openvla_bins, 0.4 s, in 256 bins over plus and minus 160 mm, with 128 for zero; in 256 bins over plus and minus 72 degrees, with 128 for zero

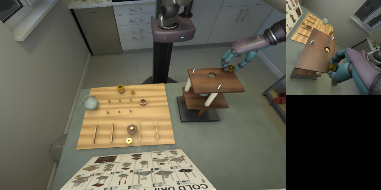R 365 -114 527, 5 58 81, -95 -22 21, 20, tips 13 30 124, 23 65 125, 6 65 125, -10 43 56, -22 42 51. Base. Camera 662, -5 -58 -82

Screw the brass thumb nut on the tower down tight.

128 127 126 126 102 91 73 125 114 131 129 135 129 128 138 130 128 128 128 128 128 128 128 128 128
